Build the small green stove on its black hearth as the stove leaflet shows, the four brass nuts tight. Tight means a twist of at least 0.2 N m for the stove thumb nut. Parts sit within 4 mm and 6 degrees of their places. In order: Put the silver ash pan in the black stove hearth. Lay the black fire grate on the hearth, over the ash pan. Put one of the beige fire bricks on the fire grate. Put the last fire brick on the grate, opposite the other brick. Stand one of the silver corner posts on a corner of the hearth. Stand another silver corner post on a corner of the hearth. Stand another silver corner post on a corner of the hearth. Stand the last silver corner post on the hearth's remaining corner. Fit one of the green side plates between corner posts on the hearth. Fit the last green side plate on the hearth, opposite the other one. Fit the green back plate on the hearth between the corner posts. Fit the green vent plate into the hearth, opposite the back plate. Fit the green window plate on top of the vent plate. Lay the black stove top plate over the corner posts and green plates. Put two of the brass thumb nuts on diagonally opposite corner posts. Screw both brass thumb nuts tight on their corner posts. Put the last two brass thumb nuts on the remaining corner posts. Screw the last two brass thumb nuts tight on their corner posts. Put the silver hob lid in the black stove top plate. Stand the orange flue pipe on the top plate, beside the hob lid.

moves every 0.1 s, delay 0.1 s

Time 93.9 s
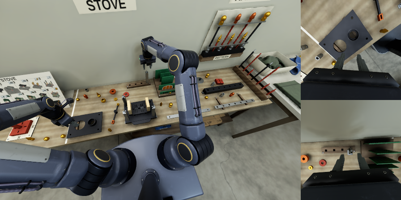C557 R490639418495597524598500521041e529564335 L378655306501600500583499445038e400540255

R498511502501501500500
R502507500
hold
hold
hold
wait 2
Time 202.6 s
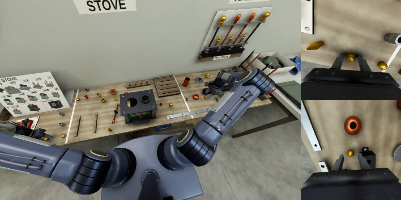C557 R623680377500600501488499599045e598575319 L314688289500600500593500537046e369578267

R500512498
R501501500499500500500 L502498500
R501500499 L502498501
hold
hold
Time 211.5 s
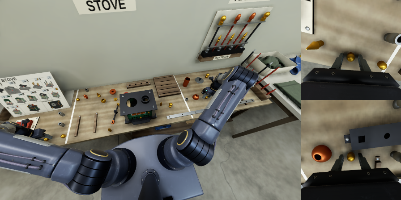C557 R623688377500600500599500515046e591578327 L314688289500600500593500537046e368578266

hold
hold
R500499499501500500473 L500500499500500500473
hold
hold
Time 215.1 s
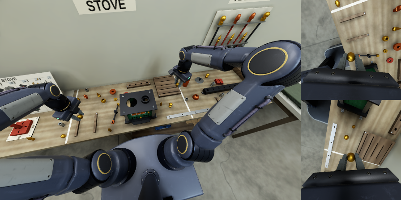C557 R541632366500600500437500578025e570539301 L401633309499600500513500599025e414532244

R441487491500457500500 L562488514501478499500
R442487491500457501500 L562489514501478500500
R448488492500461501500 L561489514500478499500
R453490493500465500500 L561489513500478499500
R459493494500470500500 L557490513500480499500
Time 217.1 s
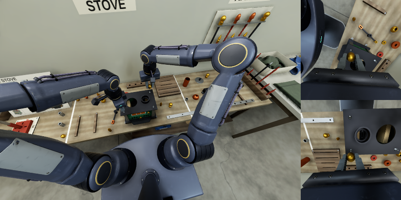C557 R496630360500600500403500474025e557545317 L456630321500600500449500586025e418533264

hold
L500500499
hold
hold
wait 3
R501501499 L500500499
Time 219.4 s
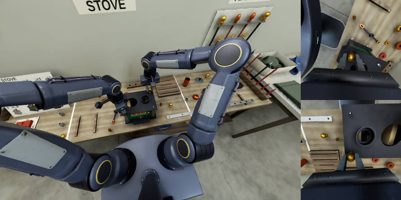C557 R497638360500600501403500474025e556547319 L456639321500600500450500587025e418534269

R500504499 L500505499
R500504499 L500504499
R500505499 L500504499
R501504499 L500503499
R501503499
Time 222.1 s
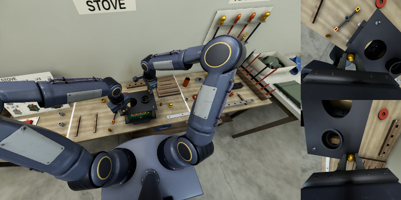C557 R496641360501600500464500593025e547543316 L456641321500600499581500559025e412538274

R501499499500559500500 L500500500500560500500e488508507
R500499499500559499500 L500500500500559500500
R500499499500559499500 L500500499500558500500
R500499499500558500500 L501500500501558500500
R500499499500559500500 L501500500501560500500e486511508
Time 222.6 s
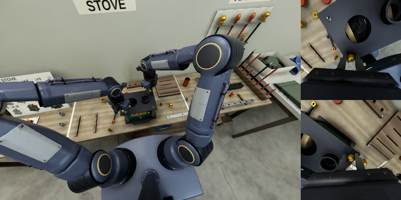C557 R497641360501600499568500573025e540540312 L455642321500600499588500453025e406542277

R500499499500560500500 L501500500500560500500
R500499499500559500500 L501500500500558500500
R500499499500559500500 L501500500500559500500
R500499499500558499500 L501500500500559500500e484516509
R500499499500559499500 L501500500500559500500
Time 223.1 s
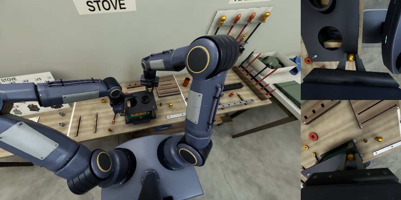C557 R497642360500600499596500471025e533538308 L455642321499600500497500400025e399548281

R501500499500559500500 L501500500500559499500
R501500498500558500500 L501500499500559499500
R500500499500558499500 L501500499500558500500e485521511
R500500499500560499500 L501500499501560500500
R501500499500556500510 L501500500500556500510
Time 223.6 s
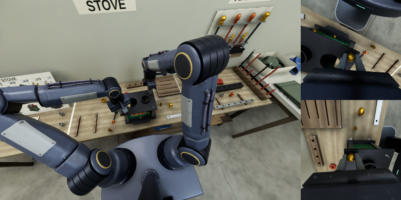C557 R497641360499600500517500401025e524537302 L456642321500600500409500458025e391557285

R501500499500534500500 L501500500500534500500
R500500499500511500500
L501500499500502500500
hold
hold
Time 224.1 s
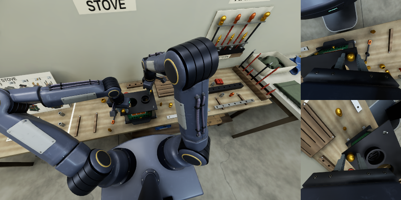C557 R496642360499600500464500407035e519537300 L456642321500600500401500511035e388562288

R501499499500496500500 L500499499500495500500
R501499499500476500500 L500499499500475500500e503493496
R501499499500453500500 L501499499501453500500
R501499500500443500500 L501499499501444500500
R501499499500441500500 L501499499500441500500
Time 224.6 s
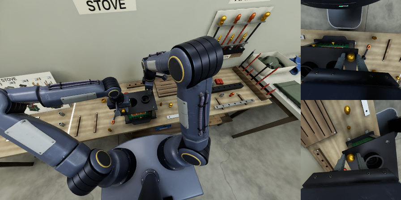C557 R497642360500600500500500400035e523537301 L456642321500600500403500474035e390559286

R501499499500442500500 L500499499500441500500e513484493
R501499499500442500500 L500499499500441500500
R500500499500442500500 L500500499500442500500
R500500499500440501500 L501499499500441500500
R501499499500442501500 L501499499500442500500
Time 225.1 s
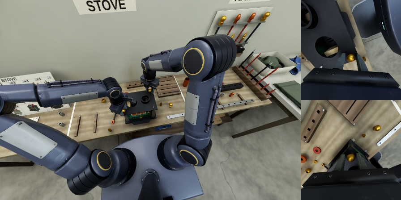C557 R497642360500600500590499456035e532538307 L456642321500600500481500402035e398549281

R501499499500441500500 L500499499500441500500e511490494
R500499499500442500500 L500499499500442500500
R500499500500441500500 L500499499500441500500
R501500500500440500500 L501499499500440500500
R501500499500441500500 L501500499500441500500
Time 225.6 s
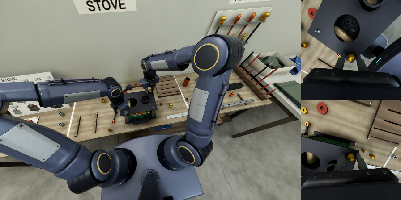C557 R497642360500600500580500560035e540540311 L456642321500600500579500438035e405542277

R500499499500441500500 L500500499501440500500e509494496
R500499499500441500500 L500499499501440500500
R500499499500440501500 L500499499500441500500
R501500499500440501500 L501499499500441500500
R501500499500440500500 L501500499500440500500
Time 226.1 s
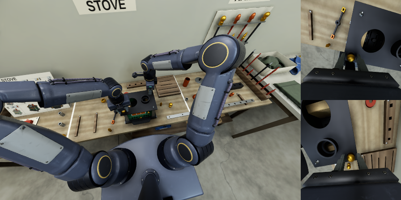C557 R496642360500600500482500598035e547543315 L456642321500600500590500543035e411538275

R500499499500441500500 L500500499500441500500
R500499499500441500500 L500499499500441500500
R500500499500442500500 L500499499501442500500e506497497
R500500499500442500500 L500499500501441500500
R500499499500445501484 L500500499500445500484
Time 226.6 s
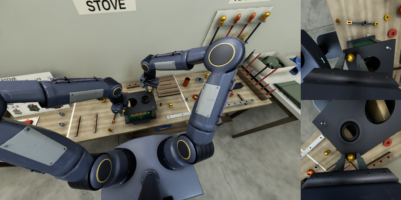C557 R497642360501600500404501526035e553547320 L456642321500600500501500600035e416536273

R500499499500465501500 L501499499500465500500
R500500499500488500500 L500499499500488500500
hold
hold
L500500499
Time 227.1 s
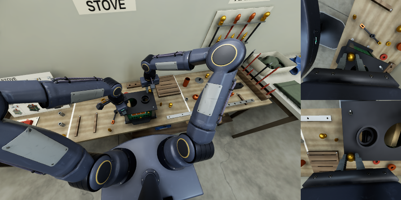C557 R496642360500600500404500474025e556549322 L456642321500600500450500586026e418535272

hold
R500500499500501500490 L500500499500500500490
hold
R500500499500500500500
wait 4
R500500499500525500500 L500500499500525500500
R500500499500549500500 L500500499500550500500
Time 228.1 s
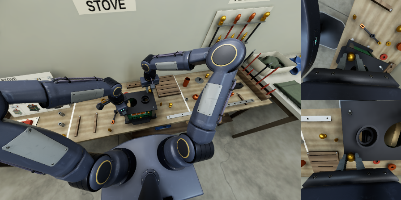C557 R496642360500600500402500478025e556549322 L456642321500600500453500588025e418535272

R500500499500559500500 L500500499500559500500
R500500499500560500500 L500500499500559500500e489506505
R500500499500559500500 L500500500500559500500
R500500499500558500500 L500500500500559500500
R500500499500559499500 L500500500500560500500
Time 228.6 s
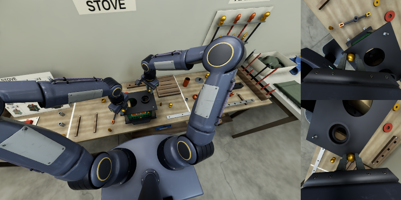C557 R496642360500600500445500583025e549544317 L456642321500600500566500575025e413537274

R500500499500559499500 L500500500500559500500
R500500499500558500500 L500500500500558500500e488507506
R500500499500559500500 L500500500500559500500
R500500499500559500500 L500500500500559500500
R500500499500560500500 L501500500501560500500
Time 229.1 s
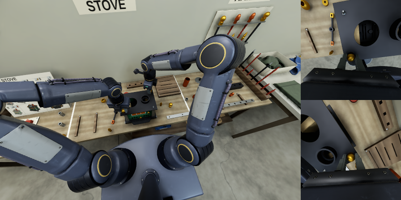C557 R497642360500600500541500591025e544541314 L455642321500600499599500485025e408540276

R500500499500559500500 L501500500501559500500e487510507
R500500499500558500500 L501500500500559500500
R500500499500560500500 L501500500500560500500
R500500499500558500500 L501500500500558500500
R500500499500560500500 L501500500500560500500e485515509
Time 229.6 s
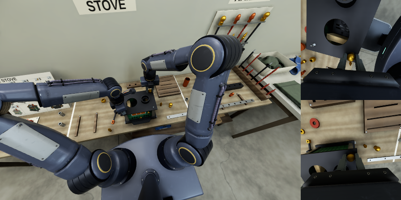C557 R497642360500600500600500503025e537539309 L455642321499600500529500404025e402545279

R500500499500556500500 L501500500500555499500
R500500499500543500500 L501500499500543499500
R501500499500527500500 L502500499500528500500
R501500499500520500500 L502500499500521500500
R500500499500520500500 L501500499500520500500
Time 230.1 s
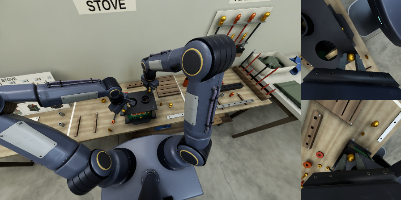C557 R497642360500600500573500431025e530537306 L456642321500600500452500412025e396551282

R500500499500520500500 L501500499500519500500
R500500499500522500500 L501500499500522500500e492510505
R501500499500535500500 L501500499500536500500
R501500499500551500500 L501500499500551500500
R501500499500557499500 L501500499500557500500
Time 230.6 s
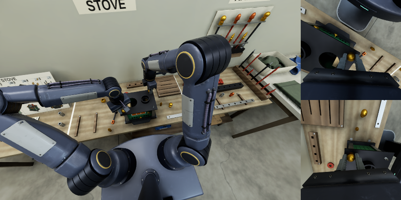C557 R497641360500600500527500404025e526537303 L456642321500600500414500449025e393555284

R500500499500555499510 L501500499500555500510e486522511
R500500499500535500500 L500500499500535500500
R501500499500512500500 L500500499500512500500
hold
hold
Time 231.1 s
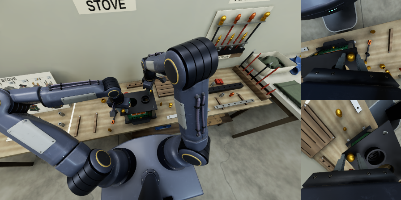C557 R497642360500600500464500407035e519537300 L456642321500600500401500511035e388563288

hold
R500500499500495500500 L501500499500495500500
R500500499500475500500 L501500499500475500500
R501499499500453501500 L501499499500453500500
R501499499500443501500 L501499499500443500500e512480491
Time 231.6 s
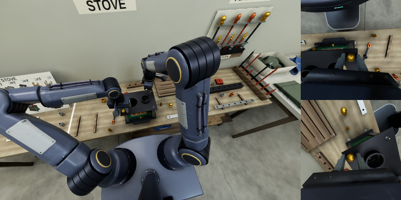C557 R497642360501600500489500401035e520537301 L456642321500600500401500485035e389561287

R501499499500442500500 L501499499500442500500
R500499500500442500500 L500499499500442500500
R501499500500440500500 L501499499500440500500e514484491
R501499499500440500500 L501499499500440500500
R500499499500440500500 L500500500500440500500
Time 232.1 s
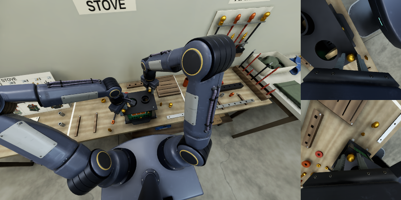C557 R497642360501600500584500445035e530537306 L456642321500600500469500405035e396551282

R500499499500441500500 L500499500500441500500e513488494
R501500499500442500500 L501499499500442500500
R501500499499441500500 L501499499500441500500
R501499499499442500500 L500499499500442501500
R500499499500442501500 L500500499500442500500e510493496
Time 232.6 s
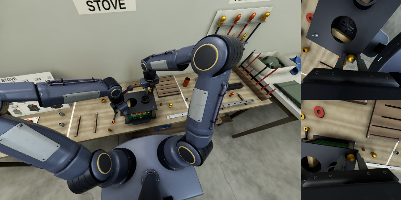C557 R497642360501600500585500552035e539539311 L456642321500600500572500431035e404543278

R500500499500442501500 L501500499500442500500
R500500499500441500500 L500499499500441500500
R500499499500441500500 L500499499500441500500
R500499499500441500500 L500500499500441500500
R501500499500442500500 L500499499500442500500e508495498
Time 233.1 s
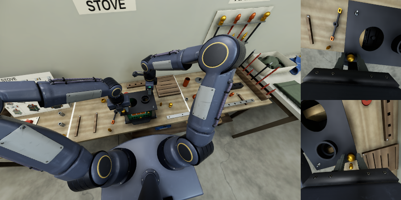C557 R496642360500600500492500600035e546542315 L456642321500600500594500533035e410539275

R501500499500441500500 L501499499500440500500
R500499499500441500500 L501500499500441500500
R500499499500441500500 L500500499500442500500
R500500499500441501500 L500499499501441500500
R500500499500442501500 L500499499501441500500
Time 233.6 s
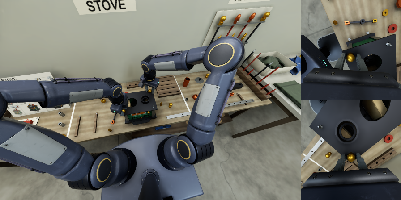C557 R497642360501600500407501536035e552546319 L456642321500600500511500599035e415536273

R500499499500446500484 L500499499500446500484e506498499
R500499499500465500500 L500500499500465500500
R500500500500489500500 L500500499
R500499499
L500499499500500500500
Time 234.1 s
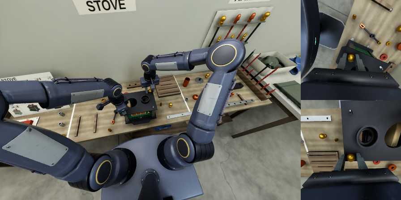C557 R496642360500600500404500474029e556549322 L456642321500600500450500587025e418535272

hold
L500499499500500500492
R500499499500500500492
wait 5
R500498498
hold
hold
R500498498500525500500 L500499499500525500500
R500499498500549500500 L500499499500550500500
R500499498500559500500 L500499499500559500500
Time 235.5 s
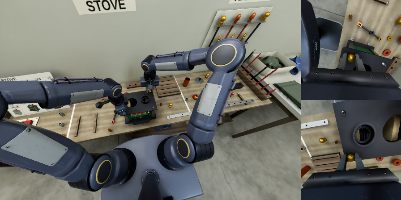C557 R496642360500600500400500498025e555549321 L455642321500600500473500596025e418535272

R500499499500560500500 L500499500500559500500
R500499499500560500500 L500499500500559500500e489507506
R500499499500559500500 L500499500500558500500
R500499498500560500500 L500499499500560500500
R500499498500558499500 L501499499500559500500
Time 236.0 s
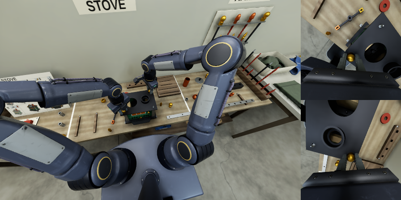C557 R497642360500600500455500589025e549544317 L456642321500600500575500567025e413538274

R500499498500558499500 L501499499501559500500
R500499499500559500500 L500499500500559500500e488508506
R500499499500559500500 L500499500500559500500
R500499499500559500500 L501499500500558500500
R500499498500559500500 L501499499501558500500e488510506
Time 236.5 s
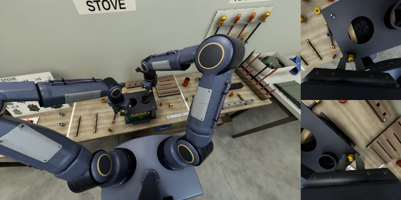C557 R497642360500600500560500580025e543541313 L455642321500600499593500463025e407541276

R500499499500559500500 L501499499501559500500
R500499499500558500500 L500499500500559500500
R500499499500559500500 L501499500500560500500
R500499499500558500500 L501499499500558500500e486514508
R500499499500558500500 L501499499500558500500
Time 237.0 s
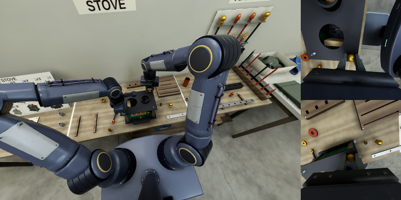C557 R497642360500600500598500482025e535538308 L456642321500600500508500400025e401546280

R500499499500559500500 L501499499500559500500
R500499498500559500500e479498491 L501499499500559500500e484517510
R500499498500559499500 L501499499500559499500
R500499499500558499500 L500499499500558499500
R501499498500560500500 L501499499500560500500
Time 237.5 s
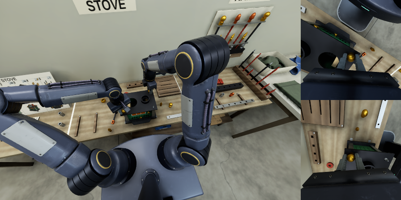C557 R496642360500600500526500404025e526537303 L456642321500600500414500449025e393555284

R501499499500554500510 L501499499500554500510e487521511
R500499499500535500500 L501499499500535500500
hold
hold
L500500499500500500500
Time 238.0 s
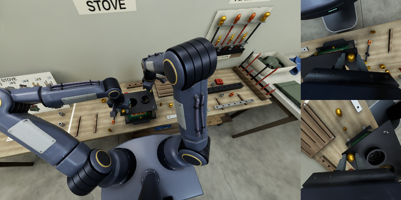C557 R496642360500600500464500407034e518537300 L456642321500600500401500510035e388563288

hold
R501500499500496500500 L500500499500496500500
R501500499500475500500 L501499499500475500500
R501499499500453500500 L501499499500453500500
R502499499500444500500 L501499499500444500500e512482491
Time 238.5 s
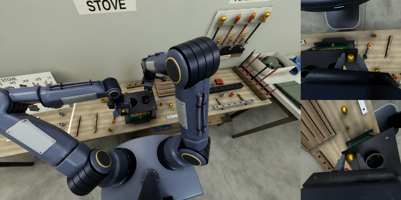C557 R496642360500600500490500401035e520537301 L456642321500600500401500485035e389561287

R501499499500442500500 L501499499500441500500
R501499499500441500500 L500500500500441500500
R500499499500440500500 L500499500500441500500
R501500499500440500500 L501499499500440500500e513486492
R501499500500441500500 L501499499500440500500
